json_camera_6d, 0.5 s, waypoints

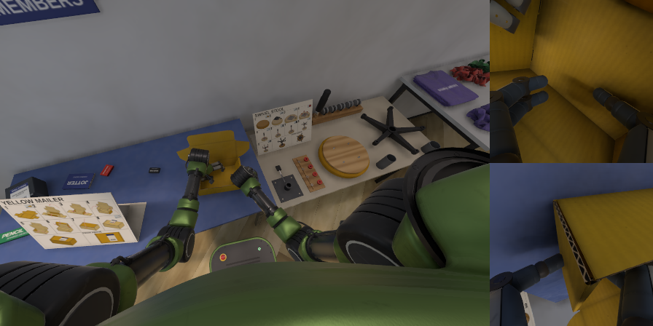R -26 77 963, -36 12 93, -92 10 -37, 17, tips 0 -16 127, 12 19 132, -12 17 130. L -156 56 968, 40 16 90, -75 63 22, 59, tips 0 38 138, 12 -38 139, -12 -38 139. Base. Camera 903, 0 -49 -87
{"right": {"position": [-0.026, 0.077, 0.963], "rotation": [0.136, 0.988, -0.073, -0.924, 0.100, -0.368], "gripper": 0.017, "thumb": [0.000, -0.016, 0.127], "index": [0.012, 0.019, 0.132], "middle": [-0.012, 0.017, 0.130]}, "left": {"position": [-0.156, 0.056, 0.968], "rotation": [0.531, 0.759, -0.376, -0.745, 0.629, 0.219], "gripper": 0.059, "thumb": [0.000, 0.038, 0.138], "index": [0.012, -0.038, 0.139], "middle": [-0.012, -0.038, 0.139]}, "base": [0.000, 0.000, 0.000]}

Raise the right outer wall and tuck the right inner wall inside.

{"right": {"position": [-0.033, 0.081, 0.962], "rotation": [0.130, 0.979, -0.159, -0.956, 0.082, -0.282], "gripper": 0.017, "thumb": [0.000, -0.016, 0.126], "index": [0.012, 0.020, 0.131], "middle": [-0.012, 0.017, 0.130]}, "left": {"position": [-0.157, 0.060, 0.972], "rotation": [0.529, 0.760, -0.377, -0.744, 0.630, 0.225], "gripper": 0.070, "thumb": [0.000, 0.048, 0.140], "index": [0.012, -0.039, 0.139], "middle": [-0.012, -0.038, 0.139]}, "base": [0.000, 0.000, 0.000]}
